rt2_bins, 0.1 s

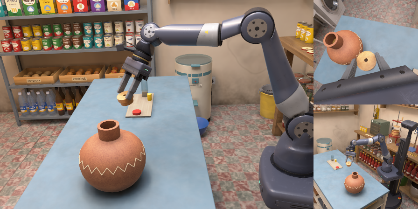R 657 101 1034, 37 43 -82, 76 -65 0, 55. Base. Camera 266 938 1426, 28 -86 -44, -96 -29 -5

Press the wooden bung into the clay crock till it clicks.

0 124 146 133 126 130 140 151 128 128 128
